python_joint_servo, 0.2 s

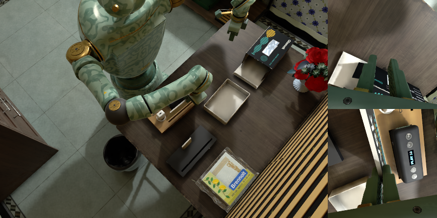R joints 117 13 -90 88 150 -121 28, 493 -21 920, -17 -5 -98, -99 3 17, 4. L joints 120 83 -92 130 140 -120 113, 402 360 903, 0 0 -100, -43 90 -1, 20. Torso joints 179. Base. Camera 776 -329 1857, -31 20 -93, 67 74 -6
right.servo_j([2.034, 0.220, -1.576, 1.532, 2.613, -2.105, 0.497])
right.gripper.move(0.004)
left.servo_j([2.097, 1.457, -1.612, 2.262, 2.436, -2.100, 1.975])
left.gripper.move(0.020)
torso.move(0.179)
base.move(0.000, 0.000, 0.000)

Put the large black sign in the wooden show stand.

right.servo_j([2.004, 0.209, -1.582, 1.531, 2.572, -2.085, 0.495])
right.gripper.move(0.000)
left.servo_j([2.098, 1.457, -1.612, 2.263, 2.437, -2.101, 1.977])
